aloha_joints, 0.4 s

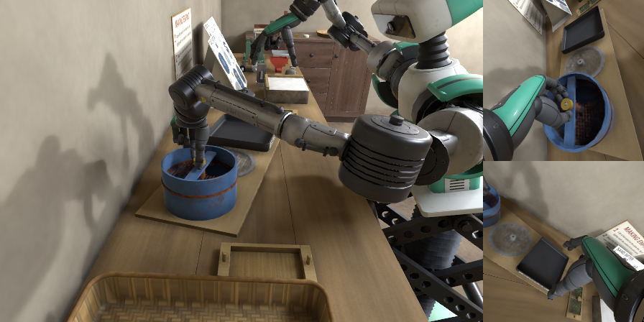R joints 129 55 -74 120 86 -98 64, 474 -151 267, 0 0 -100, 100 0 0, 96, tips 15 -12 123, 24 105 124, 6 106 125, -10 40 67, -22 39 60. L joints 119 54 -96 84 121 -67 -44, 601 205 119, 1 1 -100, -36 93 1, 29, tips 15 -25 124, 24 -69 125, 6 -69 125, -10 -40 66, -21 -39 59. Torso joints 137. Base. Camera 391 866 486, 15 -87 -48, -98 -18 2
[2.076, 0.949, -1.682, 1.467, 2.111, -1.164, -0.761, 0.30, 0.015, -0.025, 0.124, 0.024, -0.069, 0.125, 0.006, -0.069, 0.125, -0.010, -0.040, 0.066, -0.021, -0.039, 0.059, 2.260, 0.961, -1.296, 2.094, 1.497, -1.709, 1.111, 1.00, 0.015, -0.012, 0.123, 0.024, 0.105, 0.124, 0.006, 0.106, 0.125, -0.010, 0.040, 0.067, -0.022, 0.039, 0.060, 0.137, 0.000, 0.000, 0.000]

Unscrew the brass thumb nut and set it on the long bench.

[1.998, 0.582, -1.624, 0.897, 2.287, -1.777, -1.684, 0.30, 0.015, -0.026, 0.124, 0.024, -0.068, 0.125, 0.006, -0.069, 0.125, -0.010, -0.040, 0.065, -0.021, -0.039, 0.060, 2.260, 0.961, -1.295, 2.094, 1.499, -1.710, 1.110, 1.00, 0.015, -0.012, 0.123, 0.023, 0.106, 0.124, 0.006, 0.106, 0.125, -0.010, 0.041, 0.066, -0.021, 0.039, 0.059, 0.137, 0.000, 0.000, 0.000]
